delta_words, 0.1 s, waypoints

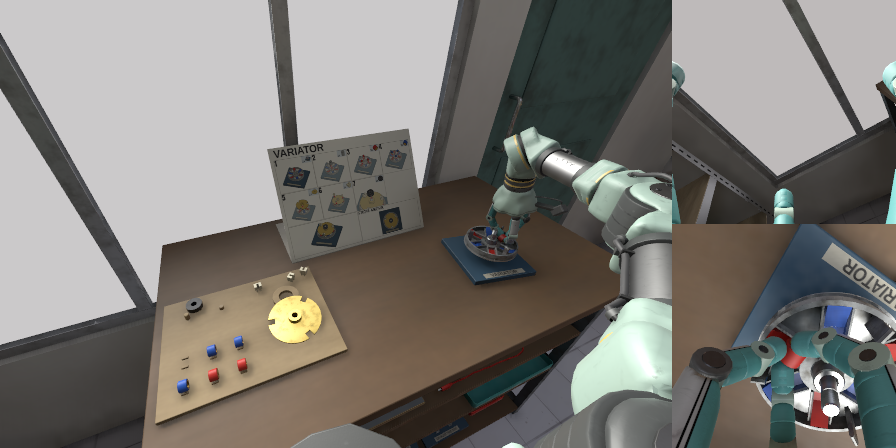R 444 469 597, 19 98 4, -96 19 -23, 9, tips 0 -7 146, 14 7 145, -14 7 145. L -525 133 43, -31 7 95, 95 5 31, 142, tips 0 82 147, 71 -41 147, -71 -41 147. Base. Head -30 36. Camera 546, 0 59 81, 100 0 0

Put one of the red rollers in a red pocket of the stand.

R left 1 up 4 away 1 open 6t500496500i502501500m497502500 L right 0 tipaway 0 B500501500 E500500
